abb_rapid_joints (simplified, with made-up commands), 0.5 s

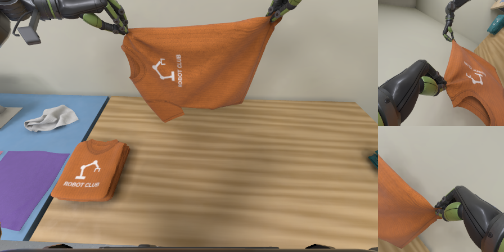R joints 120 57 -90 94 87 -52 22, 587 -220 477, 44 16 -88, 81 35 47, 0, tips 16 40 125, 24 51 126, 3 47 125, -13 47 121, -27 49 109. L joints 93 54 -66 81 134 -53 -66, 582 192 442, 51 -48 -71, -6 81 -58, 0, tips 14 -38 125, 21 -48 125, 3 -48 126, -12 -47 121, -27 -49 109. Torso joints 426. Base. Head 0 50. Camera 102 7 590, 64 0 -77, 0 -100 1
T_ROB_R: MoveAbsJ [119.9,56.6,-90.0,94.1,86.9,-51.6,21.8], v10, fine, tool0;
T_ROB_R: g_MoveTo 0.0;
T_ROB_R: Set_thumb [16.3,40.1,125.1];
T_ROB_R: Set_index [24.2,51.1,126.0];
T_ROB_R: Set_middle [3.4,46.8,124.9];
T_ROB_R: Set_ring [-12.9,47.1,121.4];
T_ROB_R: Set_little [-27.1,48.9,109.5];
T_ROB_L: MoveAbsJ [92.9,54.4,-66.2,80.9,134.3,-52.7,-66.1], v10, fine, tool0;
T_ROB_L: g_MoveTo 0.0;
T_ROB_L: Set_thumb [13.6,-38.2,125.0];
T_ROB_L: Set_index [20.5,-47.6,124.7];
T_ROB_L: Set_middle [2.9,-48.4,125.8];
T_ROB_L: Set_ring [-12.4,-46.9,121.5];
T_ROB_L: Set_little [-27.5,-48.7,109.0];
Set_torso [426.2];
Set_base [0.0,0.0,0.0];
Set_head [0.0,50.0];

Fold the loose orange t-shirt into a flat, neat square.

T_ROB_R: MoveAbsJ [119.7,56.3,-90.1,93.8,86.9,-51.6,21.7], v60, fine, tool0;
T_ROB_R: Set_thumb [18.6,68.8,111.9];
T_ROB_R: Set_index [18.8,33.6,118.3];
T_ROB_R: Set_middle [4.2,40.8,121.4];
T_ROB_R: Set_ring [-12.8,47.9,121.9];
T_ROB_R: Set_little [-27.0,48.9,109.5];
T_ROB_L: MoveAbsJ [92.8,54.2,-66.2,80.5,134.3,-52.8,-66.4], v150, fine, tool0;
T_ROB_L: Set_thumb [17.8,-67.0,112.3];
T_ROB_L: Set_index [19.6,-33.6,118.7];
T_ROB_L: Set_middle [4.7,-39.8,120.9];
T_ROB_L: Set_little [-27.0,-49.4,108.9];
Set_base [-11.6,-112.8,12.7];
Set_head [0.1,50.0];
